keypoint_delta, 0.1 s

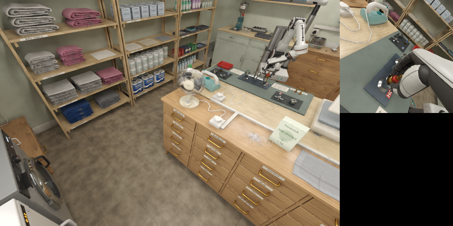R 938 675 1325, 1 100 1, -83 0 56, 24, tips 21 43 176, 33 88 178, 9 88 177, -14 60 80, -31 59 73. Base. Camera 1662, 2 66 75, 100 -2 0

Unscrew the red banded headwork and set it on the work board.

R501500502490499517506499477t502521494i499489497m500491496r500500500l501500501 B500500500
